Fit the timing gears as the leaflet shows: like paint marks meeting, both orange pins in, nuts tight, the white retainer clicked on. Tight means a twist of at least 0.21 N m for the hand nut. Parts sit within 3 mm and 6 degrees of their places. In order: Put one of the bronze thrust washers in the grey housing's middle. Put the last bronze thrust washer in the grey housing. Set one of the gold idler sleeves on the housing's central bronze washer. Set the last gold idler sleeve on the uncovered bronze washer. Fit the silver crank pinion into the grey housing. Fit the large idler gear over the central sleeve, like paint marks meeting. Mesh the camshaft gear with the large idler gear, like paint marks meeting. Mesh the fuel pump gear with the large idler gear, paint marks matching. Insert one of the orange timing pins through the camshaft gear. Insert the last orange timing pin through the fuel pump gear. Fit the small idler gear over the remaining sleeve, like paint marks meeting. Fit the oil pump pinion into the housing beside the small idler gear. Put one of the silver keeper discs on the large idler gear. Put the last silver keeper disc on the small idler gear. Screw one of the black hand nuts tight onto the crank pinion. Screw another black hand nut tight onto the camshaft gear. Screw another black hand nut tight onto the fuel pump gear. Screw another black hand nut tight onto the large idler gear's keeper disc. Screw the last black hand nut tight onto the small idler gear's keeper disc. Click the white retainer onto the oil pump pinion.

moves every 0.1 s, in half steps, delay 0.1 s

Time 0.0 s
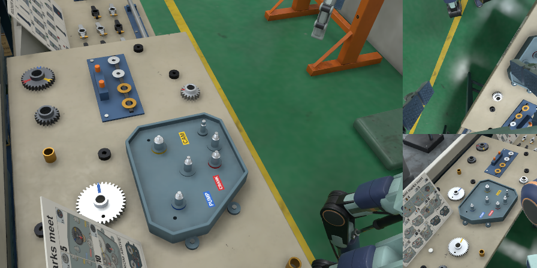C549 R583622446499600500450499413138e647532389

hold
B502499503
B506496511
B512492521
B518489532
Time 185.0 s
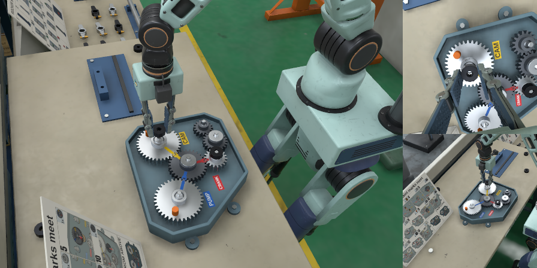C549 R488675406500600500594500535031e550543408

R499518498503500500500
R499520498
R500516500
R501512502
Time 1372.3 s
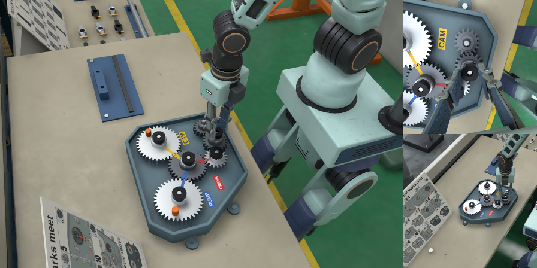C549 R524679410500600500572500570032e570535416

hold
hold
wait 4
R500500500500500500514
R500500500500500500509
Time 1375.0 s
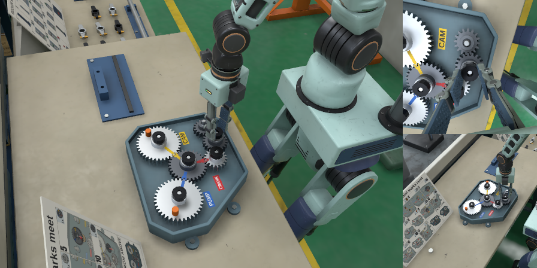C549 R524679410500600500572500570032e570535416

hold
hold
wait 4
R500500500500500500478
hold
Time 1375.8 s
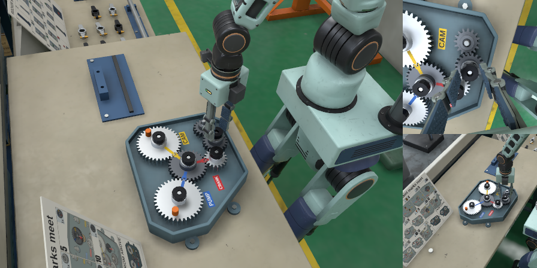C549 R524679410500600500572500570040e570535416

hold
hold
hold
hold
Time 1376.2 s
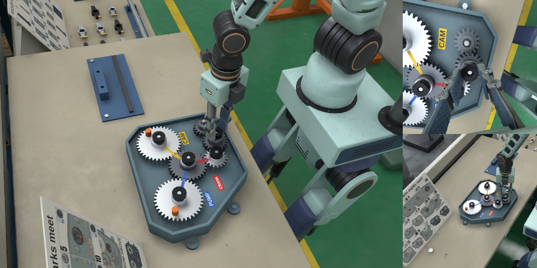C549 R524679410500600500572500570032e570535416

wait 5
R500500500500500500514
R500500500500500500509
hold
hold
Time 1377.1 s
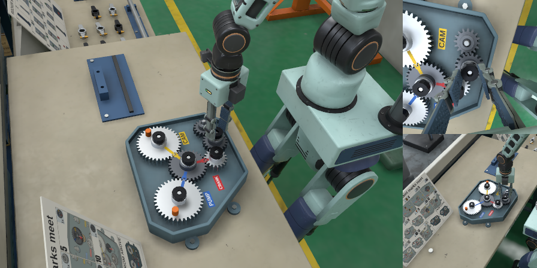C549 R524679410500600500572500570038e570535416

hold
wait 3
R500500500500500500478
hold
hold
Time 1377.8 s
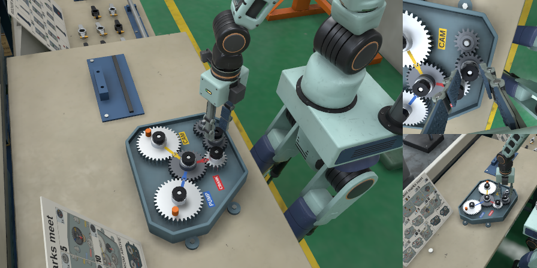C549 R524679410500600500572500570036e570535416

hold
hold
hold
hold
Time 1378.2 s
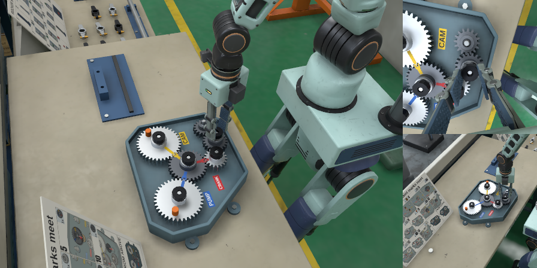C549 R524679410500600500572500570031e570535416

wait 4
R500500500500500500514
R500500500500500500509
hold
hold
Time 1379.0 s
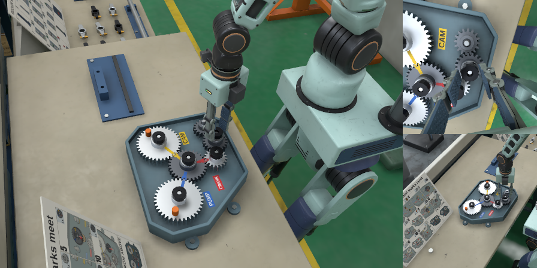C549 R524679410500600500572500570041e570535416

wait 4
R500500500500500500478
hold
hold
hold
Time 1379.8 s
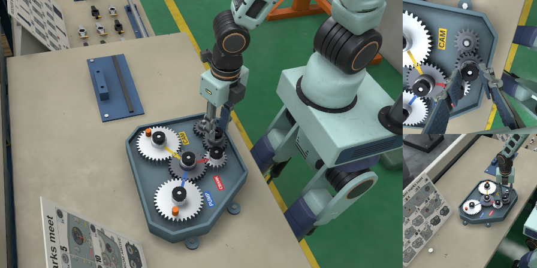C549 R524679410500600500572500570033e570535416

hold
hold
hold
hold
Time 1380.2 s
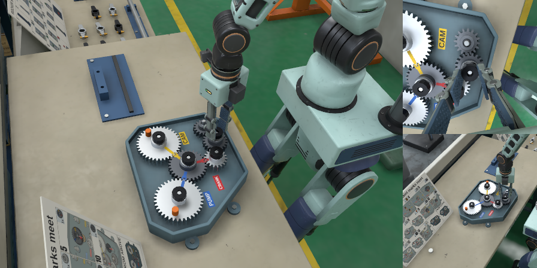C549 R524679410500600500572500570031e570535416

hold
hold
hold
R500500500500500500515
R500500500500500500509
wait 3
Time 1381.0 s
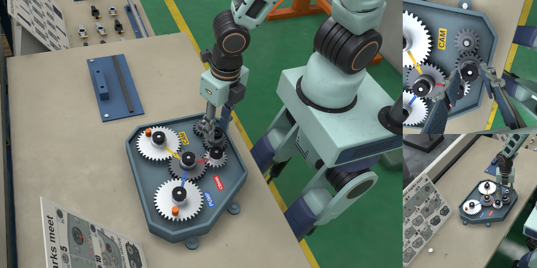C549 R524679410500600500572500570040e570535416

hold
hold
hold
R500500500500500500478
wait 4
